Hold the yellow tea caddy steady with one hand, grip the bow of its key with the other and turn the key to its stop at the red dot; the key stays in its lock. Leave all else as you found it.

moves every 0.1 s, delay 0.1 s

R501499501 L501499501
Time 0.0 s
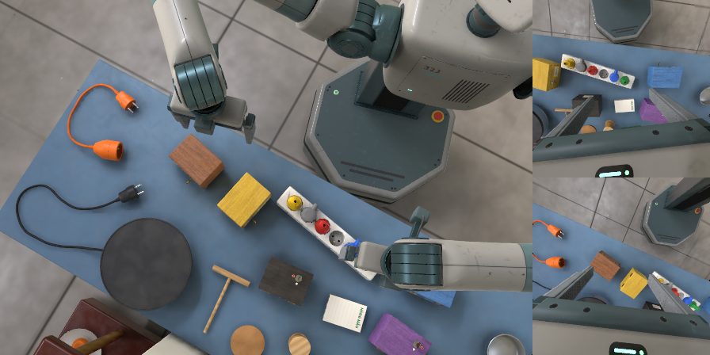C580 R480740317500600500597500475128e462690398 L562746247500600500597500475128e646692253

B500498495
B501492483
B503484467
B504476452
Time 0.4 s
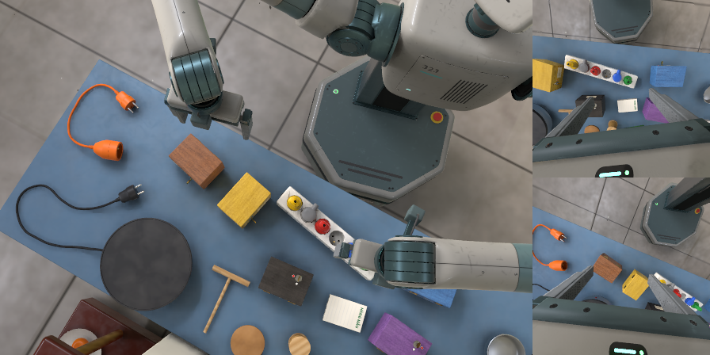C580 R475740324500600500596500471128e460691406 L554746250500600500596501471128e637692252

B504470439
B504466431
B505465427
B505466428
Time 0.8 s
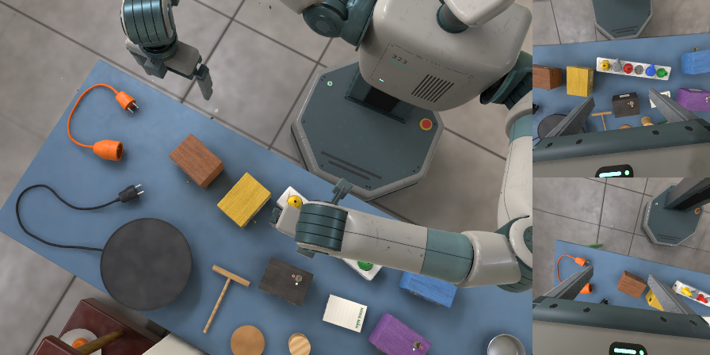C580 R453741354501600500589500454128e454691437 L517746267500600500589500454128e600692253

B504469433
B503473443
B503479457
B502487473
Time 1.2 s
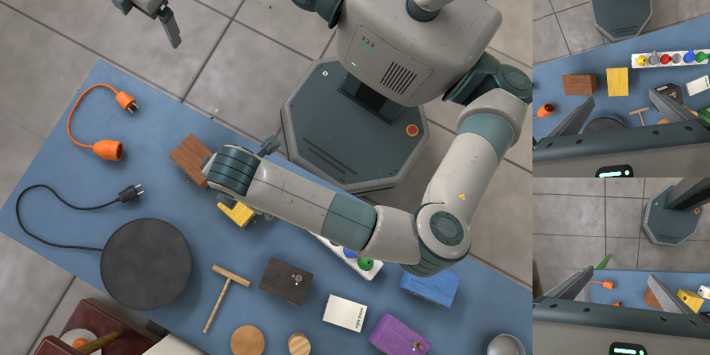C580 R440741383500600500580499440128e455690464 L489746287501600500580499440128e569692259

hold
hold
hold
hold
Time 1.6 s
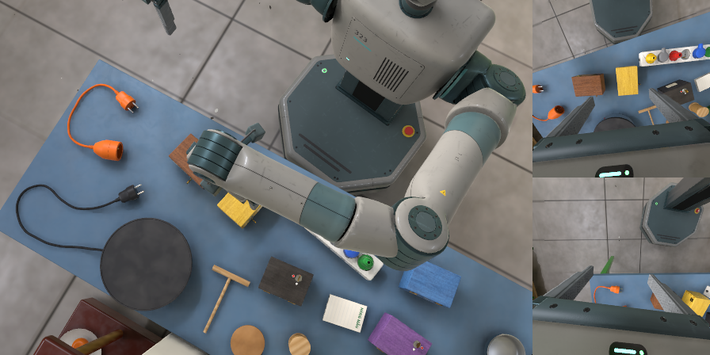C580 R440740385500600500579500438128e456690467 L487746288500600500579500438128e565692259

hold
hold
hold
hold
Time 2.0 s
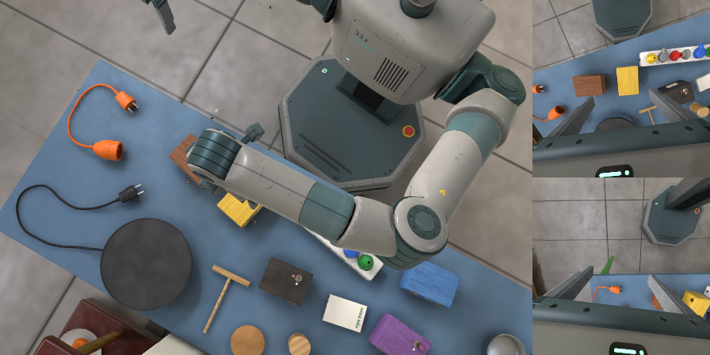C580 R439741386500600500579500438128e456691467 L486746289500600500579500438128e565692260

R508500487498506498500 L506501496501495501478
R514502474496512495500 L509502492502489502460
R523506455494521492500 L515505485504480503473
R530508440493528489500 L520508480505474504474
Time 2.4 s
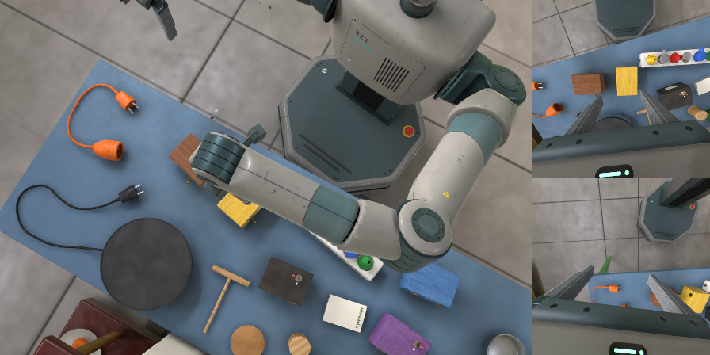C580 R442741380504600497572495431128e456687464 L488747287499600502584502446083e568693257

R535511430493532486500 L523510476506470505500
R536513427493534484500 L524512476507469505478
R536515426494534483500 L523513477508468505500
R536516427494534482500e495476451 L523514478509468504500
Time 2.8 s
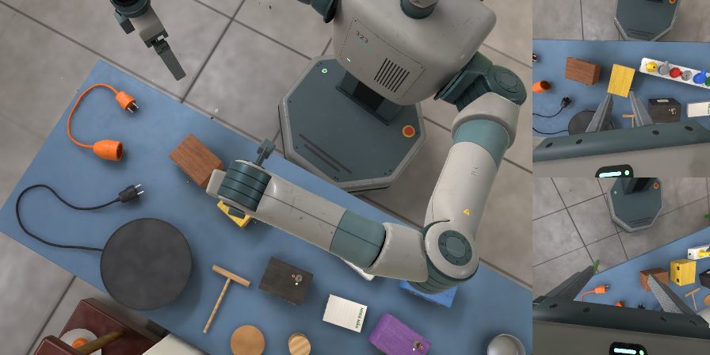C580 R453745357516598487542481411128e455677450 L495751279492599507597509477040e580695248

R536518427495534481500 L522516478509468503500
R537519427496534480500 L522517478509468502500e538512479
R536521427498533479500 L522518478510469502500e538512481
R536523428499532478500 L521519479510469502500
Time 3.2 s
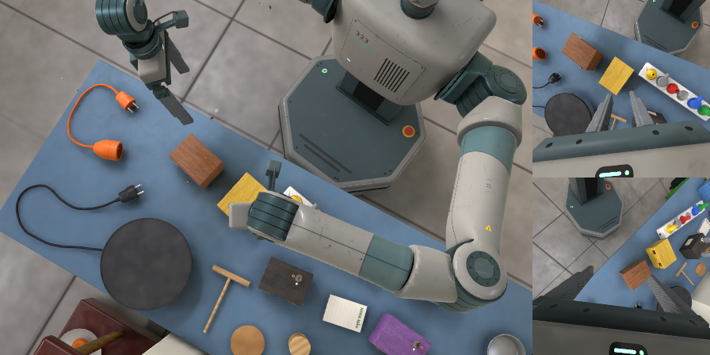C580 R463752335529592476503474404128e453670434 L501756272485598513598513512040e592699241

R535524429500531477500 L520521480511469501500
R535526430500531476500e479516444 L519523481512469501500
R535528432501530475500e476523444 L517526483512469500500
R534530434502529475500 L515527485512470500500
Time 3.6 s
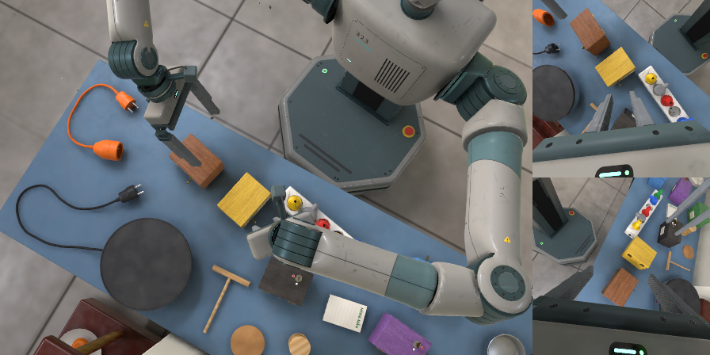C580 R474760313542584465465479409128e448672416 L507763266479596519588510546040e604704236

R531531441503526476500 L511527489512473500500
R527530450503523478500 L508526493511476500500
R521527463503518482500 L504521497509481500500
R516522474502514486500 L501515500507485499500
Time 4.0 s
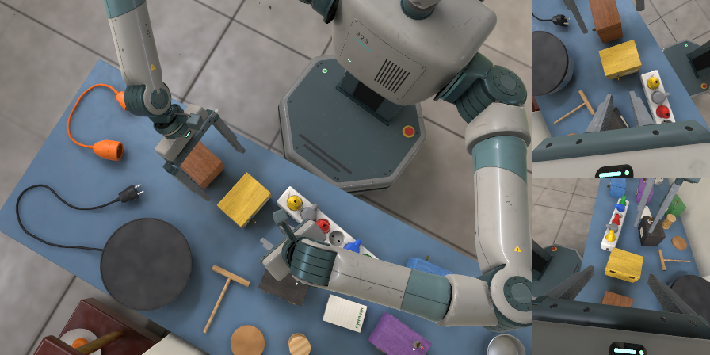C580 R483770296551574457440495420128e443680400 L509772263473593524572503569040e611710233

R510514486 L500509502
hold
R502502498
hold
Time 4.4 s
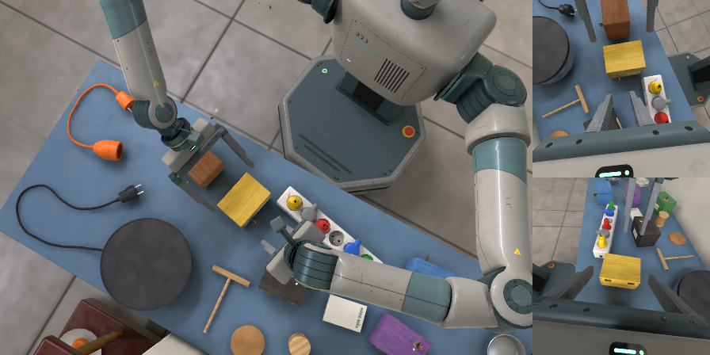C580 R485774292553571454434500425128e441683397 L509774263472593525567500575040e612712232

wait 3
R501498501
L501498502
hold
hold
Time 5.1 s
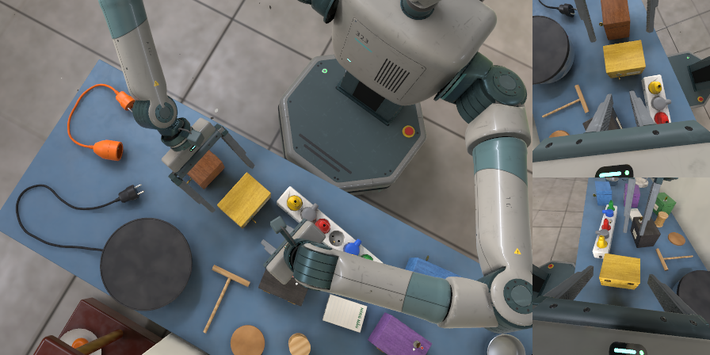C580 R485774292553571453434500425128e440683397 L509774263472593525567500575040e612711232

R501499501
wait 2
R504504498500500499500 L499506502499499500485
R507510496 L496513504
R510520492 L491522508498499499500
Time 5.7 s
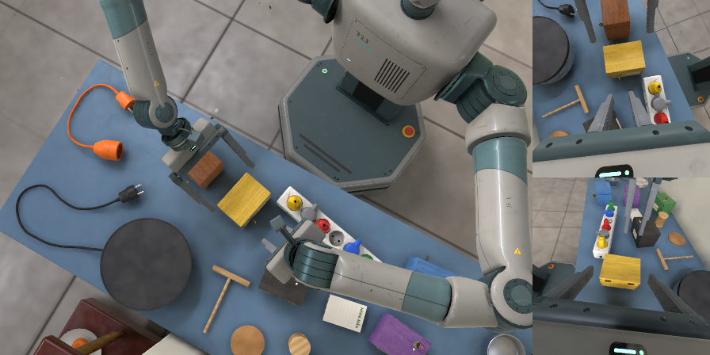C580 R486774291553571453434500425128e440684396 L509775264472593524566500575025e611712232

R513527490 L486527512498500498500e477508502
R515531488 L483529516e471507504
R515532488 L481529518
R514529489 L482527517
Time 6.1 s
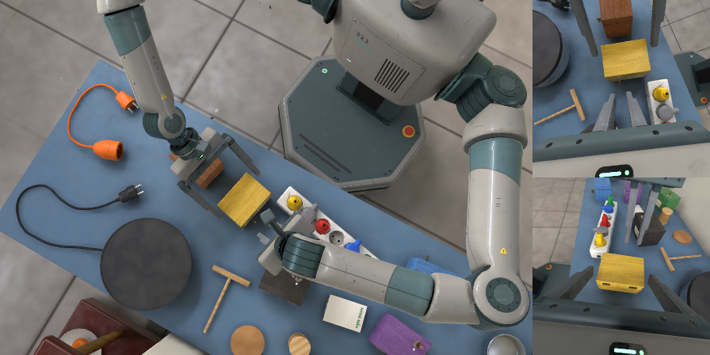C580 R490784288553571454434501425128e439689389 L504784268474594523566500575025e604714233

R513525491 L484524515
R510519493 L489518511
R507513495500501500460 L492512508
R504507498500501500460
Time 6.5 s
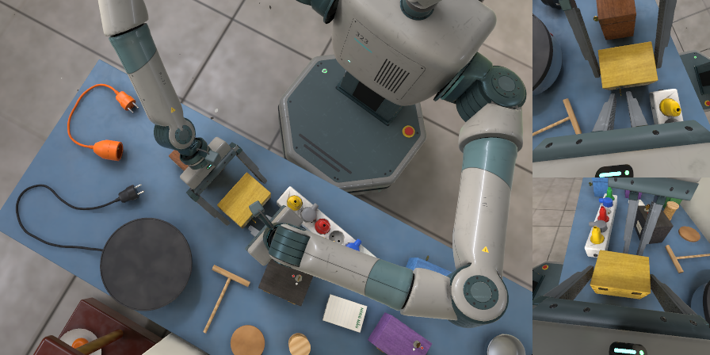C580 R493791285553571453434501425117e438693383 L499791272474594523566500575025e598717234

R503502499500501500460
R502502500500500500490
R502502500500500500490
R502502500500500500490
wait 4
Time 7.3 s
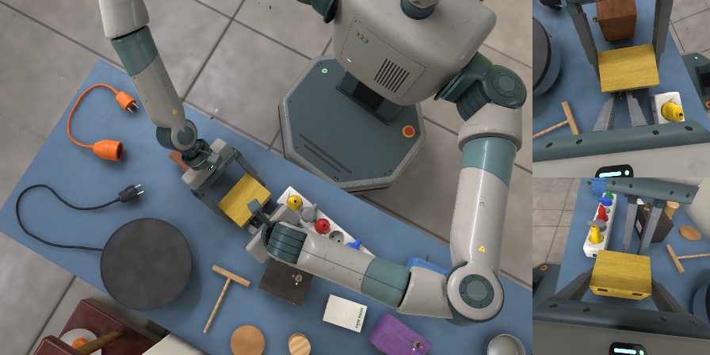C580 R493791285553570453433500425110e438693383 L499792272474594523566500575025e597717234

L501499500500500500475
hold
hold
hold
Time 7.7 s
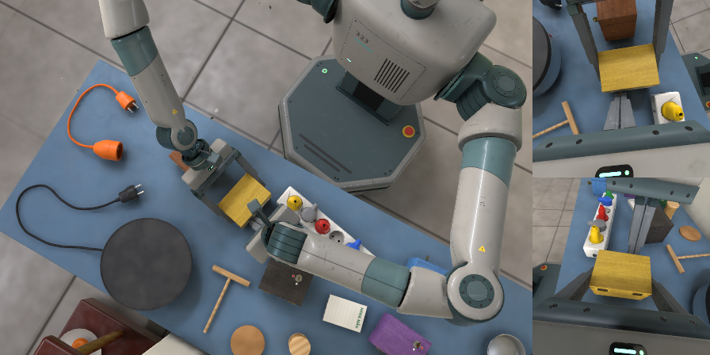C580 R493791285553570453434500425110e438693383 L499792272474594522566500575001e597717234

L501500500498500502500
L501500499494500505500
L500500498488500510500
L500500497483500515500
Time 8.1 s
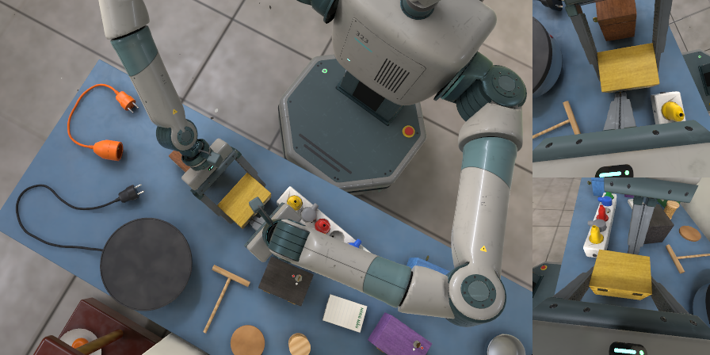C580 R493791285553570453434500425110e438693383 L499792272470594518566507575001e599716234

L500500497479500518500
L500500497477500520500
L500500497477500520500
L500500498477500520500
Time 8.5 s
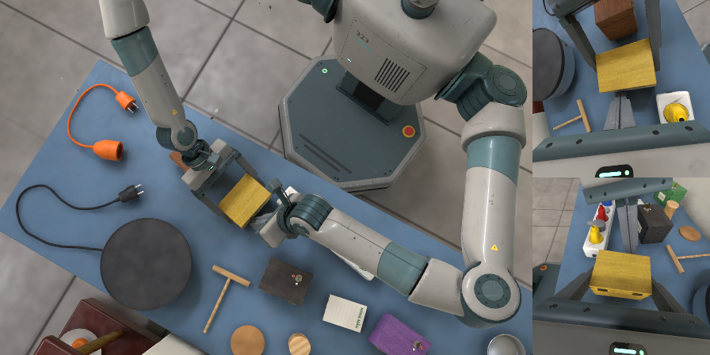C580 R493791284553570453433500425110e438694382 L498792271451587496561538570001e603713233

L500499499479500518500e499514497
L500499499482500515500
L500499500488500510524
hold
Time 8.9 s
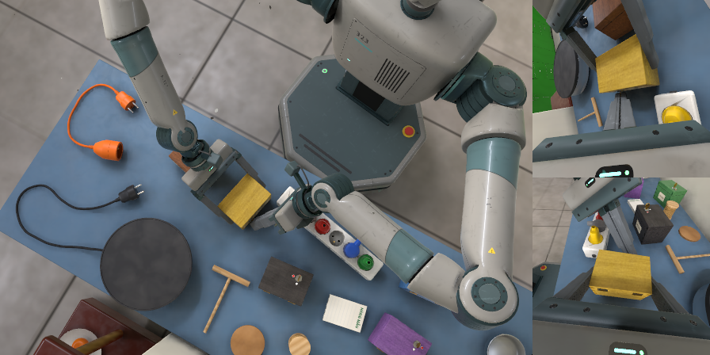C580 R493791284553570453433500425110e438694382 L498791271436573479551562559009e603718232

L501500501497501502500
hold
L501500501503500497500
L501500500509500491500
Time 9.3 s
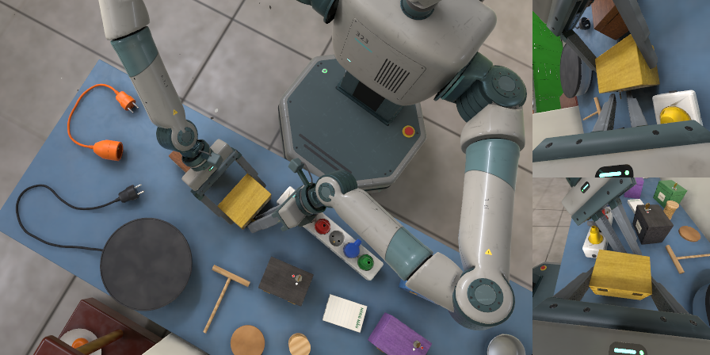C580 R493791284553570453433500425110e438694382 L498792271434572478551564557025e603719232

L501501501517500485500
L502501501522500480500
L502500502526500477500e495487504
L502498503529499475500
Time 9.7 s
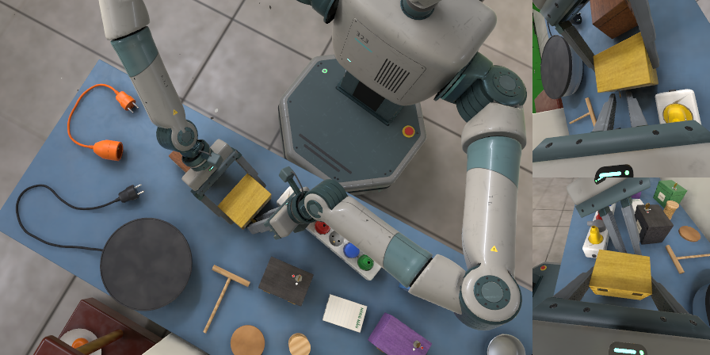C580 R493791284553570453433500425110e438694382 L498793271450586493561541568025e603712234

L502498504531499474500
L502498505533500472500
L503498506536500470500
L503497507538500469500
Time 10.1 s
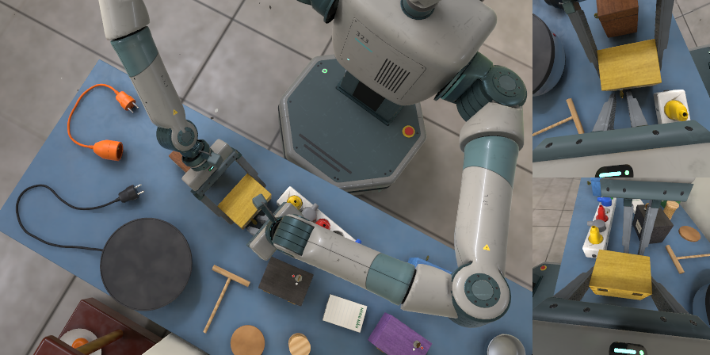C580 R493791284553570453433500425110e438694382 L499793271477594524566497575025e596717234

L503496507539500469500
L503496507538500469500
L502496505535501471500
L502497505533501472500
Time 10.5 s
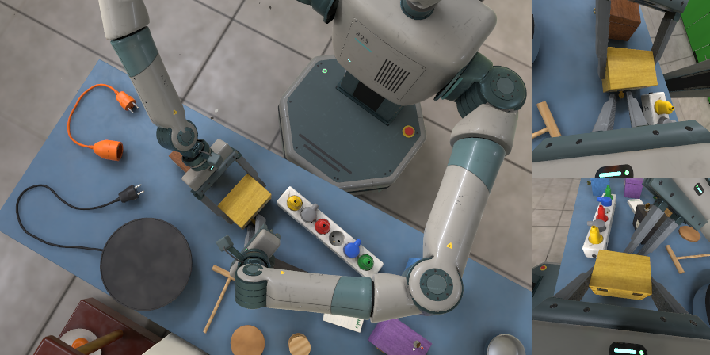C580 R493791284553570453433500425110e438693382 L499792272508579561555446563025e579730239

L502497504528501476500
L503498503523500479475
L503498502515500486500
hold
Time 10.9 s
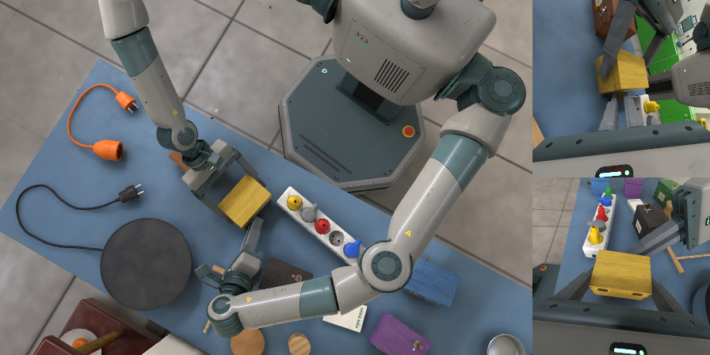C580 R493791284553570453433500425110e438693382 L499791273524555580540419544012e563743248

hold
hold
L502500501496500502500
L502500501492500506500
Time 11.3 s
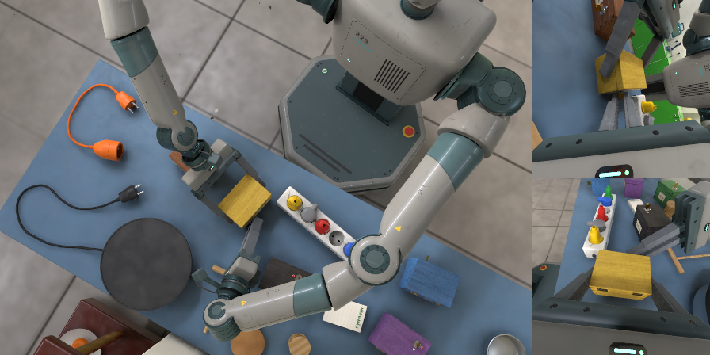C580 R493791284553570453434500425110e438693382 L500791273525553581538418542012e562743249

L502501500485500512500
L501501500480500518500e539465475
L501502500476500521500
L501502499474500522500
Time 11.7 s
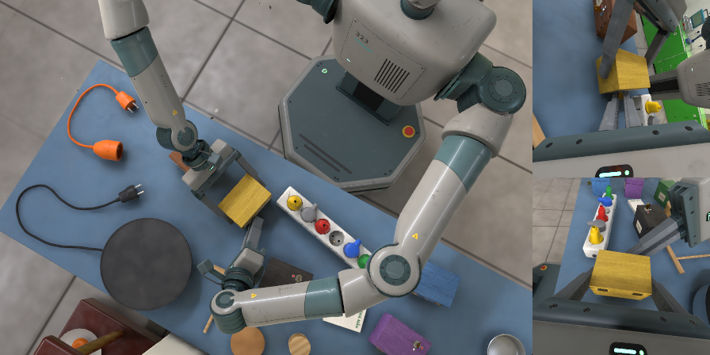C580 R493791284553570453434500425110e438694382 L499791273515571569550434557012e573734242

L501502499474501523500
L500502498474501523500
L500502498474501523500
L500501498474501523500
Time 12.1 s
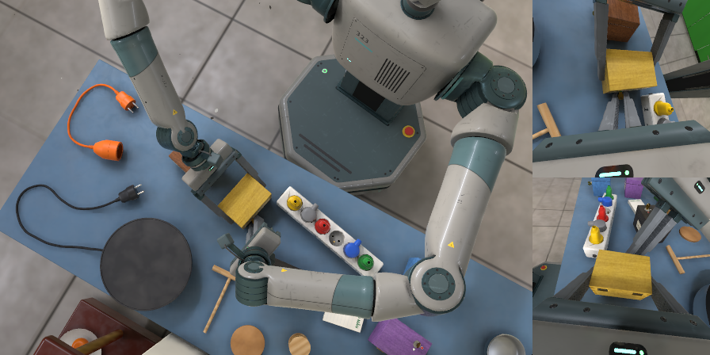C580 R493791284553570453434500425110e438694382 L499792273494589545562468571012e587722236

L500501498474501522500
L500501498475501522500
L500501498478501519500
L500500499483501516500
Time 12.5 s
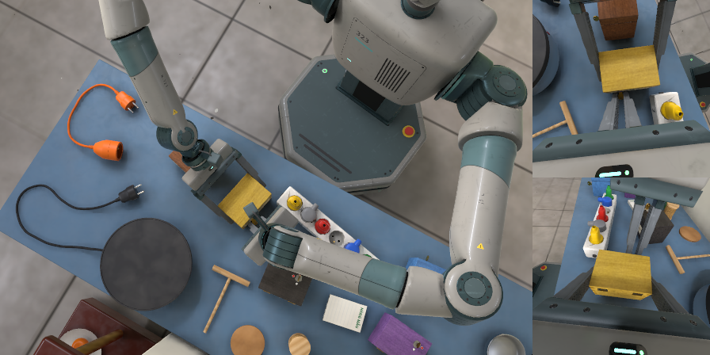C580 R493791284553570453434500425110e438694382 L498792272471594519566505575012e598713235

L501500499489501510500e509488501
hold
hold
hold
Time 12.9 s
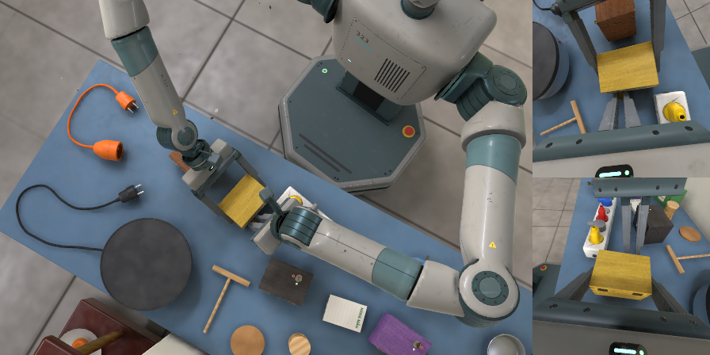C580 R493791284553570453434500425110e438694382 L498792272463592511565517574012e601710235

hold
R501501502501500500518 L501501500499500500518
hold
R501500501 L501500500
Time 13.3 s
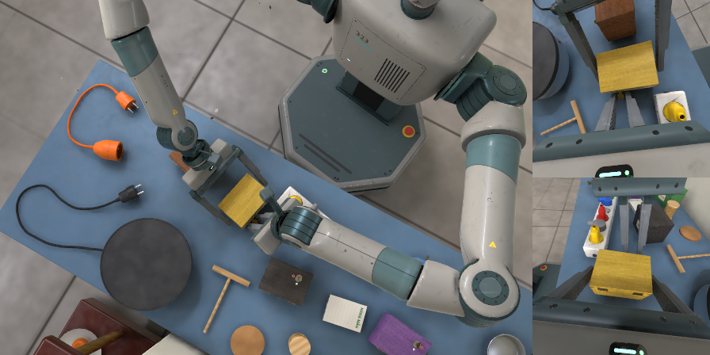C580 R493792285553570453434501425128e438694382 L498792272463592511565518574030e601710235

hold
hold
R497492503 L505494497
R493482507 L509487493
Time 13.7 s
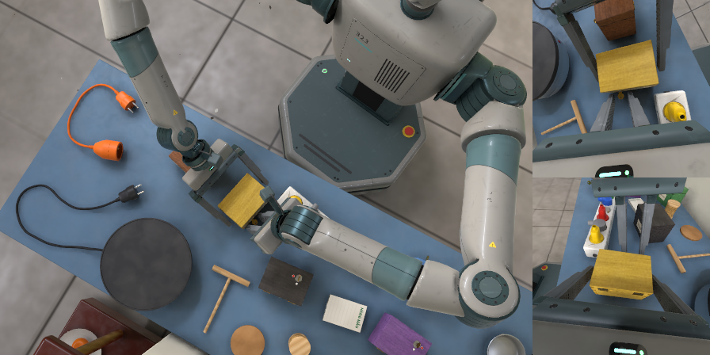C580 R493791285553571453434501425128e438693382 L499792272463592510565518574030e601710235

R487468512 L516476487
R483457517 L522468482500500500520
R479449520 L526462479
R478446521 L528460477
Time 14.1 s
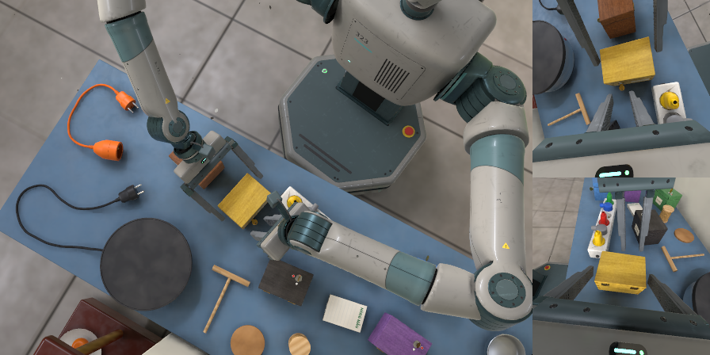C580 R488780289553571453433501425128e439687392 L504783267463592510565518574050e609707234

R478447520 L527461478
R480452519 L525464479
R485464514e507486523 L519474485
L511484491e511495501
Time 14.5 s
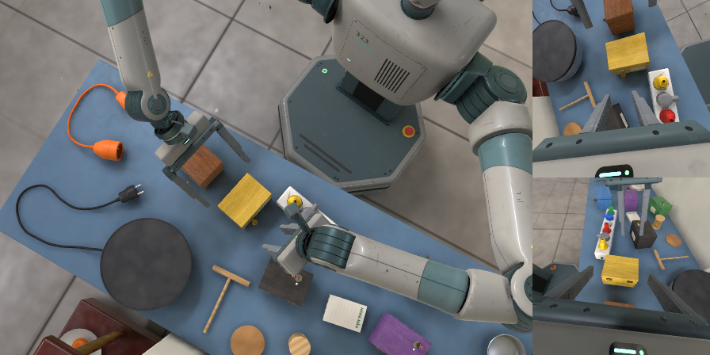C580 R481765295553571453433501425128e441681404 L512772260463592510565518574050e620704234

Le502497501
hold
R500499501
hold
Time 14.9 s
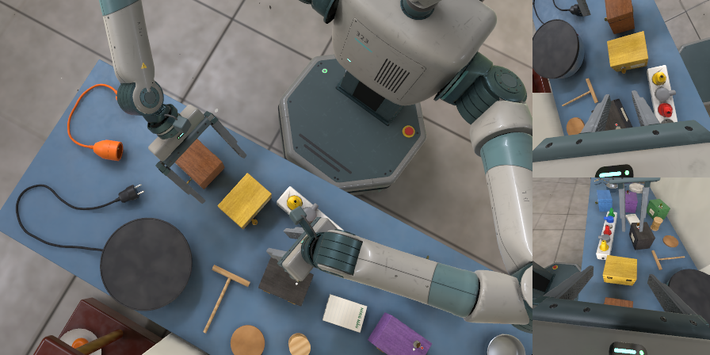C580 R480763296553571453434501425128e442680405 L513771259463592510565518574050e621703234

hold
hold
hold
hold
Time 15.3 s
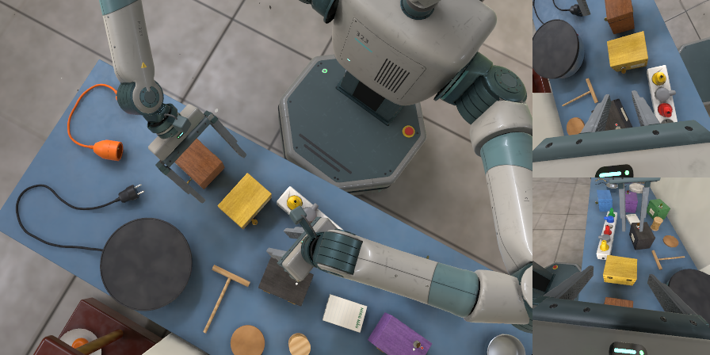C580 R480763296553571453434501425128e442680405 L513771259463592510565518574050e621703234

hold
hold
hold
hold
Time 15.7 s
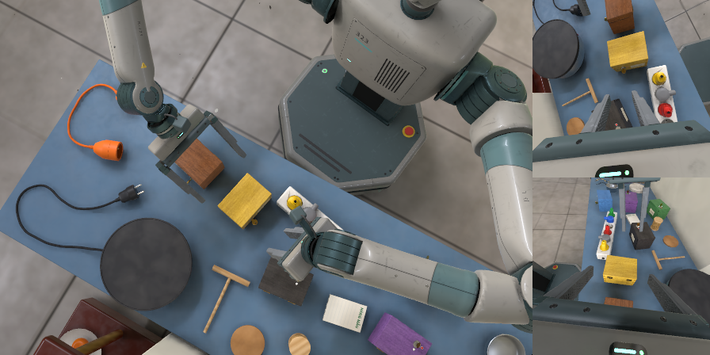C580 R480763296553571453434501425128e442680405 L513771259463592510565518574050e621703234

hold
hold
hold
hold
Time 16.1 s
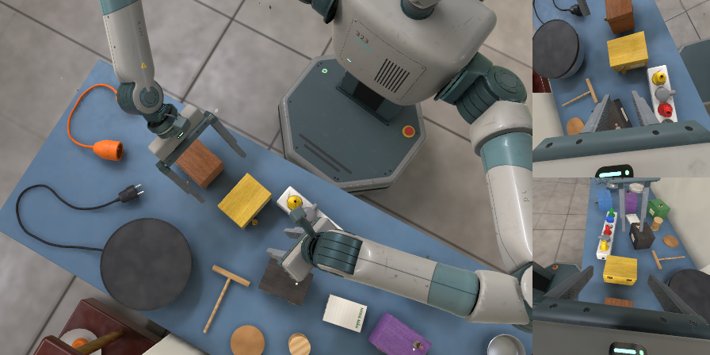C580 R480763296553571453434501425128e442680405 L513771259463592510565518574050e621703234

done
